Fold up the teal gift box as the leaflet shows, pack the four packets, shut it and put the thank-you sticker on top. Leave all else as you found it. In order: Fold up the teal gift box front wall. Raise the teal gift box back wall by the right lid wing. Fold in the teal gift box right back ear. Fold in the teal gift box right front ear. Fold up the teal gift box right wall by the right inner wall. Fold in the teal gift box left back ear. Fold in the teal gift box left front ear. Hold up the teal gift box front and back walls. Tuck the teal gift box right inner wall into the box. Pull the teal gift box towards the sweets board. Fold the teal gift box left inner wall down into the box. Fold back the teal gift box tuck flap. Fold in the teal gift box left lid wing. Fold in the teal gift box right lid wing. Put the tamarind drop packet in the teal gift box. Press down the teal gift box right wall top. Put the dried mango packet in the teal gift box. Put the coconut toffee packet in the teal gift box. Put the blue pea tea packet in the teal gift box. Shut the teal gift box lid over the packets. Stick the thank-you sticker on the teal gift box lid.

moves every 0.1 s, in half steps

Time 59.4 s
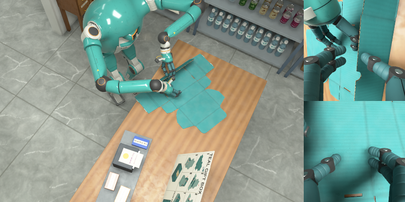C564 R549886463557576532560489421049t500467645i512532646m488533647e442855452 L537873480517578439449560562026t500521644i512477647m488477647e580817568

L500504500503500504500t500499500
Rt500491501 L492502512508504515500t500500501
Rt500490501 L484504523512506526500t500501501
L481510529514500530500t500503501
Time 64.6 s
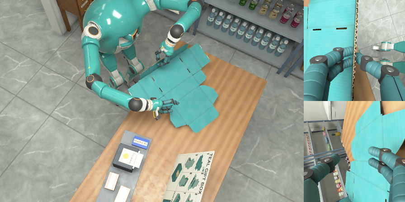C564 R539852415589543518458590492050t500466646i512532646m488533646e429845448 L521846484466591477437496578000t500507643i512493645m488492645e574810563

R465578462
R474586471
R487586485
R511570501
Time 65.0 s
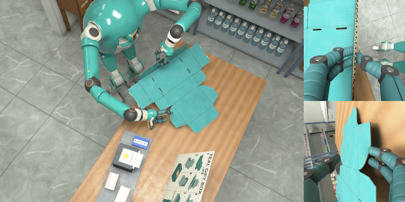C564 R533870408589543517458590492050t500466646i512532646m488533646e427854449 L521846484466591477437496578000t500507643i512493645m488492645e574810563

R530548511
R543526517e527506505
R545510518 L499504502498500499500
R546502519 L493530510494500495500
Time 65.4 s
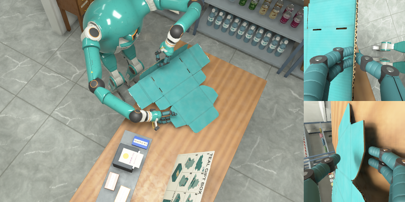C564 R540877411589543517458590492050t500466646i512532646m488533646e433857450 L521846484466591477437496578000t500507643i512493645m488492645e574810563

R543502517 L487558518487500491500
R529502510 L485570521484500487500
R510498503 L484572523484500487500
L482572522484500487500e513508518
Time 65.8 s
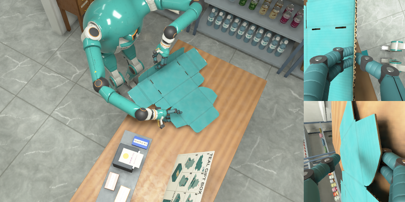C564 R548877414589543517457590492051t500466646i512533647m488533646e438857451 L518860488474591467437511577000t500507643i512492645m488492645e578814567

L482572522484500487500
L485566521486500488500
L487564521489500490500
Rm500499500 L492548512494500495500
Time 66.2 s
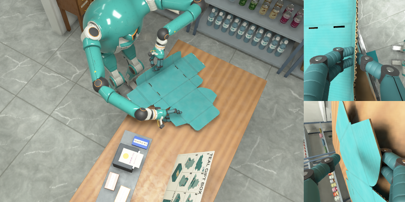C564 R548877414589543517457590492051t500466646i512533646m488534647e438857451 L515874493482588457439525575000t500507643i512493645m488492645e580816569

L496534504t500486493i500511496m500510496
Rm500498500 L499518502t500495498i500504499m500504499
Lt500501500i500499500m500499500
L500500500t500502500i500497500m500498500
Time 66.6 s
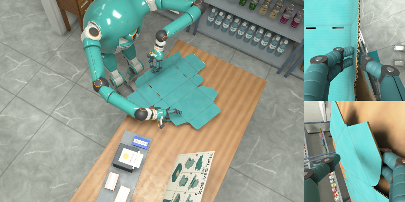C564 R548877414589543517458590492051t500466646i512533646m488534647e438857451 L514879493483588456439526575000t500509644i512492645m488491645e580819568

Rm500498500 Lt500502499i500496499m500497499
Lt500503499i500495500m500496500
Lt500510500i500491501m500491501
Lt500511501i500492501
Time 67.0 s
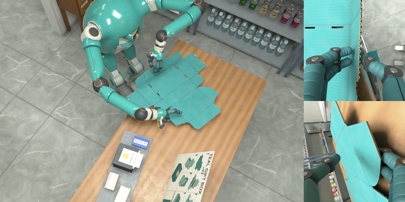C564 R547877414589543517458590492050t500466646i512533646m488533647e438857451 L514879493483588456439526575010t500514644i512487645m488486645e580819568

Lt500507501i500494501m500494501
Lt500503501i500496501m500497501
hold
hold
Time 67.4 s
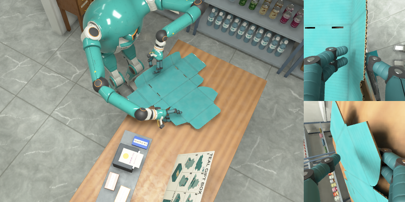C564 R547877414589543517458590492050t500466646i512533646m488533647e438857451 L514879493483588456439526575024t500521645i512480646m488480647e580819568

Rt500505500i500495500 L506470514t500509500i500491500m500490500
L512440529500502500500t500517500i500482500m500482500
Rt500505500i500495500m500499500 L517428533500506496500t500516500e504458545
Rt500505500i500495500 L521436530501514489500
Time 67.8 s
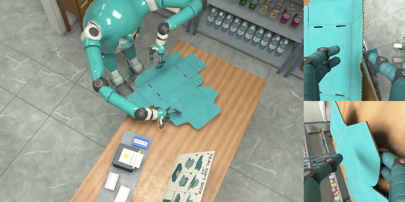C564 R548877414589543517458590492043t500471646i512529647m488532647e438857451 L517867499484588456442527577055t500537645i512465646m488465647e581813575

Rt500503500i500499500m500498500 L521458515505530478500
Rt500509497i500494498m500492498 L523482498505544467500m500498500
Rt500516495i500488497m500486497 L523494489506550461500
Rt500518493i500485496m500484496 L523496489506550461500
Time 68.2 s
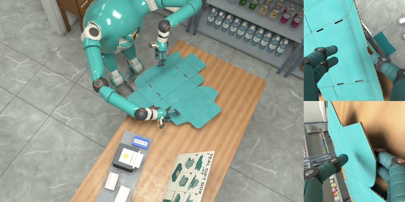C564 R548877414589543517457590492021t500484642i512520645m488523645e438857451 L522863499493593464478534591059t500539645i512462646m488462647e579809574

Rt500510496i500491498m500491498 L522496491506550461500
Rt500488505i500507503m500504503 L522496491506550461500e485484481
Rt500484506m500508504 L522498491506550461500e482482482
Rm500508503 L522496491506550461500
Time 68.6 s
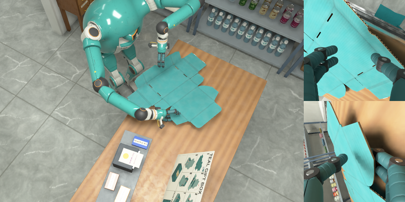C564 R547878414589543517457590492030t500477645i512522647m488525647e438857451 L528862497508595469523529593060t500539645i512462646m488462647e576807570

Rm500504501 L524498492506550461500
L524498492504550462500
L525506490502550461500
Rm500499500 L524518488502544461500
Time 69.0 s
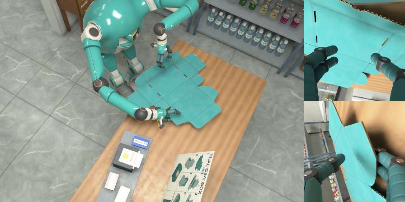C564 R547877414589543517458590492035t500475645i512525647m488528648e438857451 L533863495524591466562513578060t500539645i512462646m488462647e574806567

Rm500498499 L521546484496528469500e498512486
L519574480488512479500e503526481
Rm500497499 L517584479485502486500e505536478
L513582482483500489500
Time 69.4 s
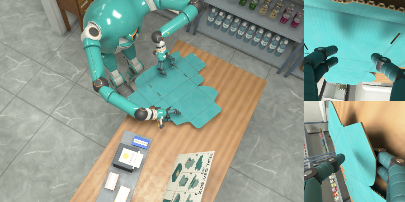C564 R548877414589543517458590492034t500474645i512525647m488526647e438857451 L537876491534584458570508571060t500539645i512462646m488462647e574811563

Rm500497499 L509566487487500491500
L506548492490500493500
L505536494493500496500
L502528496495500497500
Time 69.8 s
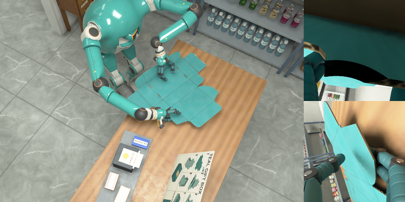C564 R547877414589543517457590492034t500474645i512525647m488526647e438857451 L539887489538578451570510570060t500539645i512462646m488462647e575818559

Rm500497499 L501520498
Rm500496499
Lt500500501
Rm500495499
R503500499496498498500 Li500499501
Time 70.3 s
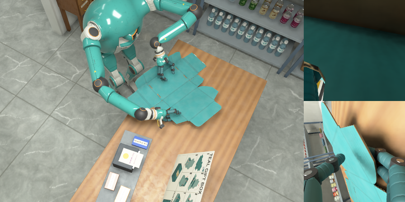C564 R547877414589543517458590492034t500474645i512525647m488526647e438857451 L539887489540577450570509570060t500539645i512463646m488462647e574819558

R504502500482490487500m500494499
R505504503467480477500
R503494504468482479500 L503516499t500499501
R497482505479488485500 Li500498501
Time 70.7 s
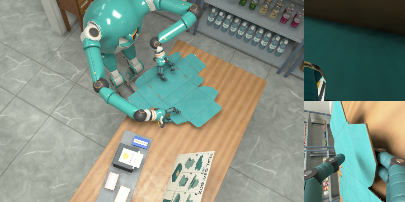C564 R548877415591536519470591471034t500474645i512525647m488525647e437861452 L539887489540577450570509570060t500540645i512463646m488462647e574819558

R494472508480490486500m500495499
R492468512478490487500
R487460516472486484500m500494499
R483456521466484478500 L503516499
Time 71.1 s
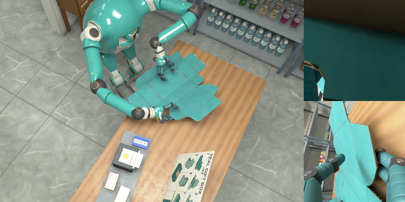C564 R546871417593530520481588456034t500474645i512525647m488525647e433863451 L539887489540577450570509571060t500539646i512463647m488462647e574819558

R478452527461484476500
R472452533459484475500e454510497 Li500498500
R469454540454482477500m500494498e452508498
R466458546448484478500e449508499
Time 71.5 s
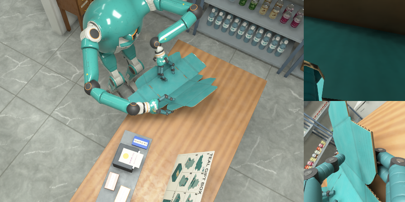C564 R541861424595520524502572430033t500474645i512525647m488525647e423865451 L539887489540577450570509571060t500539646i512462647m488462647e574819558

R462464548445484481500 Li500498500
R459470551444484483500
R457478555443482485500
R454484555441482488500
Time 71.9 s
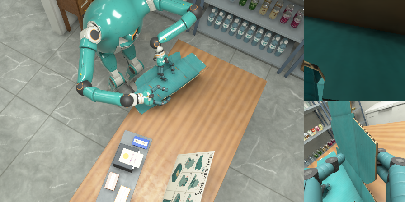C564 R531852436595518527521529407033t500474645i512525647m488524646e411866451 L539887489540577450570509571060t500539646i512462646m488462647e574819558

R453492554441480493500m500496499
R453500553443478494500 Lt500500501
R453508553447476489500 Li500498501
R452514552452474485500m500497499e457516514
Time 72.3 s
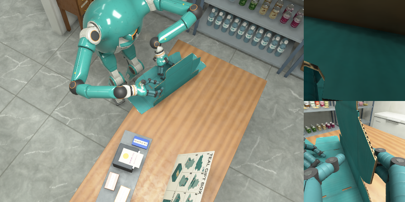C564 R521851447592524530533490406032t500474645i512525647m488523646e401867453 L539887489540577450570509571060t500539646i512462646m488462647e574819558

R453520548456474485500
R457524546459476484500
R461530541462478481500m500498500 Lt500501500
R466532537467480481500
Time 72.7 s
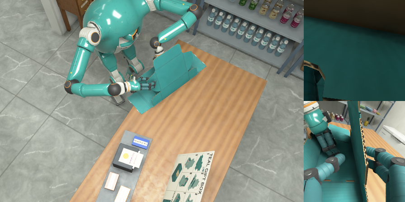C564 R511856458589524538545456422032t500474645i512525647m488523646e393873457 L539887489540577450570509571060t500539646i512462647m488462647e574819558

R471532530471482483500
R478528525473486487500m500498500 Li500497500
R488520514484492492500
R496510504493496496500m500498499
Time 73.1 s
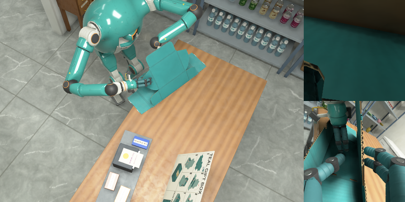C564 R505862464588522543546436439033t500474645i512525647m488524647e389880461 L539887489540577450570509570060t500539645i512462647m488462647e574819559

hold
Rm500499499
hold
hold
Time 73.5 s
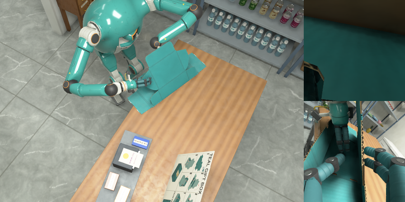C564 R505863465587522543546434441033t500474645i512525647m488524646e389880462 L539887489540577450570509570060t500539645i512462646m488462647e574819558

R501502498
hold
Li500497501
hold
Rm500499500
R504500497504500502500 Lt500501501
R513486487514506507500
R526470471528514516500
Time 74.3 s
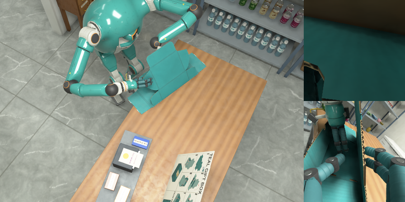C564 R507860463588522542547441435033t500474645i512525647m488525646e390879461 L539887489540577450570509570060t500539646i512462647m488462647e574819559

R546460449544524524500
R563456433560532528500
R572464424569536528500
R572478420573536523500e557460475
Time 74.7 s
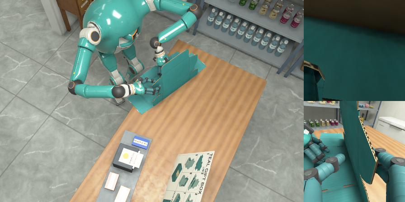C564 R520852449591523533537486408033t500474645i512525647m488524646e400868453 L539887489540577450570509570060t500539646i512462647m488462647e574819558

R570494419578534519500e560480483
R566508421579530513500e561498490
R561522428572524512500
R550528431560518514500m500501500
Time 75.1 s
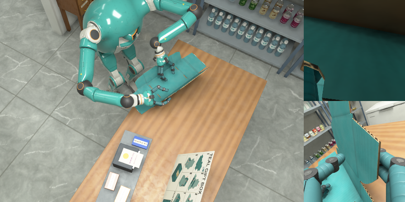C564 R533854433595517527518541411033t500474645i512525647m488524646e413866451 L539887489540577450570509570060t500539646i512462647m488462647e574819558

R517528435541512512500
R480522436525508508500
R439524438512504504500
R420524446504502502500 Lt500502500
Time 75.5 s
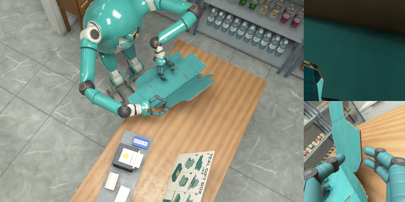C564 R526859419595518526512557418033t500474645i512525647m488525646e416866451 L539887489540577450570509570060t500539646i512462647m488462647e574819558

R443518467
R481508488 Li500496500
hold
R503502499
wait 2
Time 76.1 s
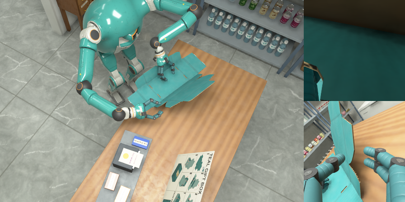C564 R521861417595518525511557418033t500474645i512525647m488525646e412867451 L539887489540577450570509570060t500539645i512462646m488462647e574819559

R502502496 Lt500501501
hold
hold
hold
R484540510492490512500 Lt500502501
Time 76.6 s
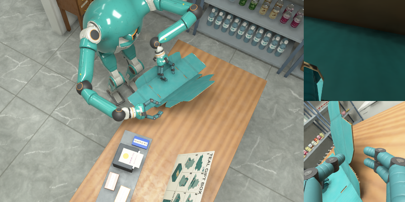C564 R521861417595518525511557418033t500474645i512525647m488525646e412867451 L539887489540577450570509570060t500539645i512462646m488462647e574819558

R467576521484480523500e483492498 L503518499
R462588528479478528500 Li500497501
R471578530480478526500
R500552536487484518500
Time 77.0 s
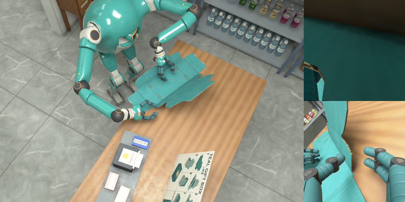C564 R514878423585538535514547413033t500474645i512525647m488525646e409866451 L539887489540577450570509570060t500539645i512462646m488462647e574819558

R529524541 Lt500502501
R544508542498498504500
R541502539
R516494535
